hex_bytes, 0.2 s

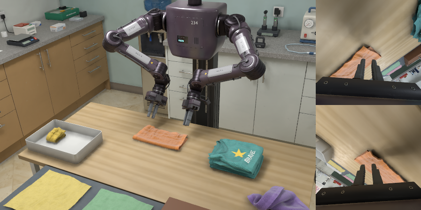R -84 914 1581, -32 73 -60, 85 50 15, 16. L 96 913 1484, -32 74 -60, 36 -49 -80, 16. Base. Camera 985, -2 47 88, 100 5 0

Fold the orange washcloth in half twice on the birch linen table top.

7D97C97AF7128C9782DA57D28457AE8F48B7892DBA800800800
